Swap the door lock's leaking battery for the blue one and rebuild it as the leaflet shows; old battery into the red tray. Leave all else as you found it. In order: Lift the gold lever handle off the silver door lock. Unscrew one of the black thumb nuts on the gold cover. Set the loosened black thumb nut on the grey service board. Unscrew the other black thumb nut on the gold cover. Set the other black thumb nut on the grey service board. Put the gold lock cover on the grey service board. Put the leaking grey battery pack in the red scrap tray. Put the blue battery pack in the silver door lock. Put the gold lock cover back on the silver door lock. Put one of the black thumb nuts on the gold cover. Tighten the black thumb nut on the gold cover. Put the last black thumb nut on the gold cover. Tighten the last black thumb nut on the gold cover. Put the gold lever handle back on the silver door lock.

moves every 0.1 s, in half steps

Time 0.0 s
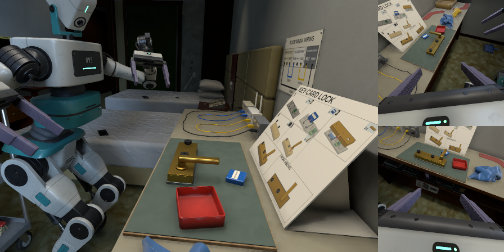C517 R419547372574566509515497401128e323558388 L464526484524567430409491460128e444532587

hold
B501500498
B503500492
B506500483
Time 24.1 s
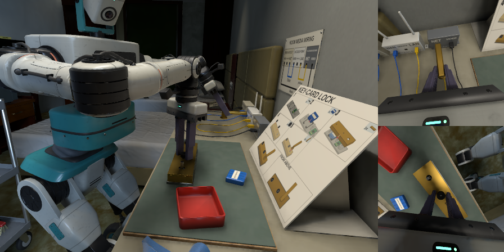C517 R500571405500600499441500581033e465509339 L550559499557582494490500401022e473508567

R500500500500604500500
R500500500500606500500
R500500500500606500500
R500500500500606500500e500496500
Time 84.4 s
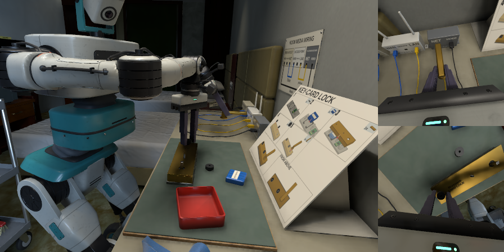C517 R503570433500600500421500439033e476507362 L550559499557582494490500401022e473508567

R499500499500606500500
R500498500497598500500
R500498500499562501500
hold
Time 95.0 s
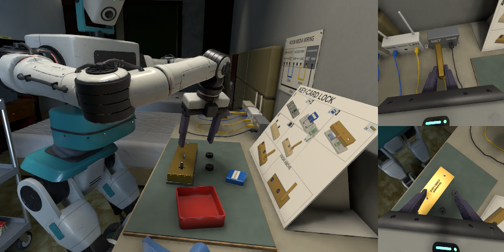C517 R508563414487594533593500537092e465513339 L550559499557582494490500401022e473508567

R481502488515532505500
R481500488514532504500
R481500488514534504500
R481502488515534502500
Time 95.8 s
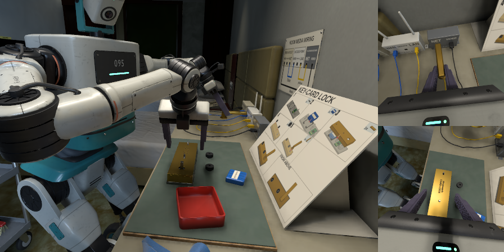C517 R501564409505585553600500491092e446521321 L550559499557582494490500401022e473508567

hold
hold
hold
R500518500500500500500
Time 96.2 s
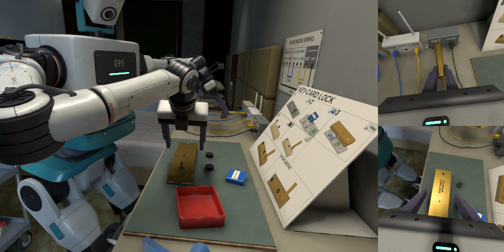C517 R500564409505584554599500490092e445521320 L550559499557582494490500401022e473507567

R500534500500502500500
R499538499
R499534499
R500532500
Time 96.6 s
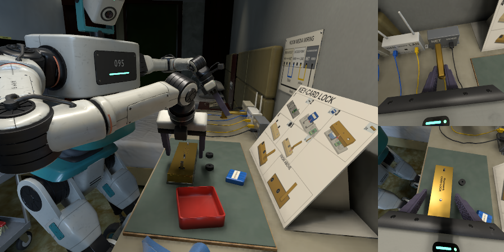C517 R500571409506584554599500489092e444525320 L550559499557582494490500401022e473507567

R500528500
R500516500
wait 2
R500500500500500500467
hold
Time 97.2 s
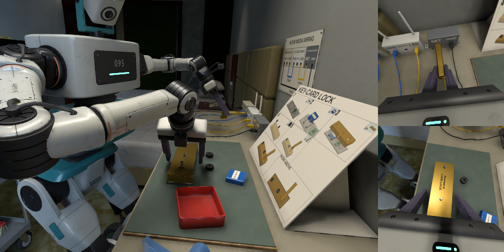C517 R500575409506584554599500489092e443527320 L550559499557582494490500401022e473507567

hold
hold
hold
hold
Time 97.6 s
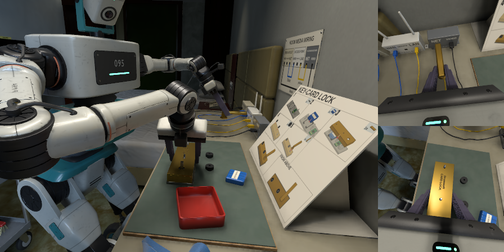C517 R500575409506584554599500489069e443527320 L550559499557582494490500401022e473507567

hold
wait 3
R500484500
R500466500
R500452500
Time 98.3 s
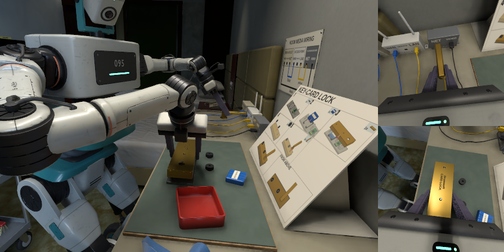C517 R500570409506584554599500489069e444525320 L550559499557582494490500401022e473508567

R501444501
R514442509
R527450519
R549472531
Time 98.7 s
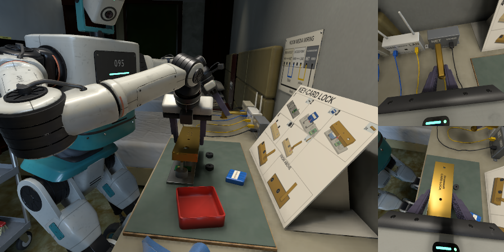C517 R505559412505584554599501489069e449520322 L550559499557582494490500400022e473507567

R570494542
R581504549
R585506550
R585506550
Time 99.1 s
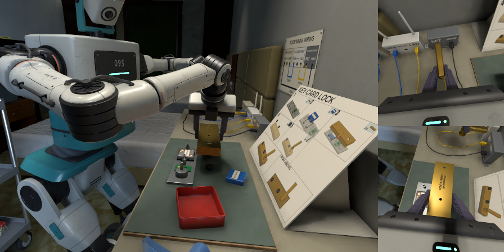C517 R522560423504584554599501490069e462519336 L550559499557582494490500400022e473507567

R582506550
R577508547
R569514541
R552532528
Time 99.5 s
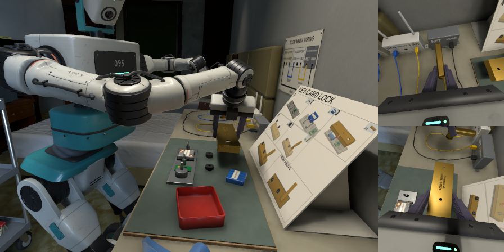C517 R538563433505584554599501490069e473517353 L550559499557582494490500400022e473507567

R534550518
R517556507
R504550502
R500540500
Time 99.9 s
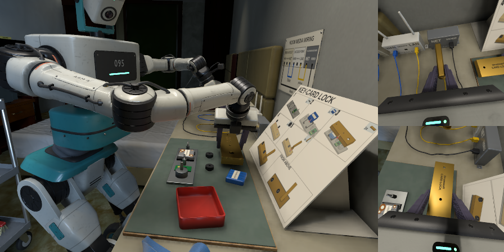C517 R541575435506584554599500489069e474522359 L550559499557582494490500401022e473507567

R501526499
R500512500
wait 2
R499502499500500500515
hold
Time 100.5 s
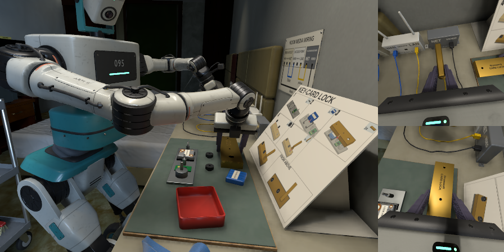C517 R541577435506584554599500489069e473524359 L550559499557582494490500401022e473507567

hold
hold
hold
hold
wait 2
